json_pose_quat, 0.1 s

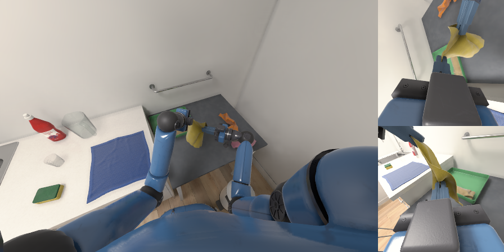R 513 -174 1030, 53 83 -16, 84 -54 0, 2. L 525 -90 1121, 58 -44 -68, -63 28 -72, 2. Base. Head -10 52. Camera 104 -13 1611, 60 -11 -79, -17 -98 0
{"right": {"position": [0.513, -0.174, 1.030], "rotation": [0.310, -0.669, -0.366, -0.568], "gripper": 0.002}, "left": {"position": [0.525, -0.090, 1.121], "rotation": [0.147, -0.472, 0.786, -0.370], "gripper": 0.002}, "base": [0.000, 0.000, 0.000], "head": [-0.176, 0.909]}

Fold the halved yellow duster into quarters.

{"right": {"position": [0.513, -0.175, 1.029], "rotation": [0.308, -0.671, -0.367, -0.566], "gripper": 0.040}, "left": {"position": [0.525, -0.089, 1.123], "rotation": [0.147, -0.474, 0.784, -0.373], "gripper": 0.005}}
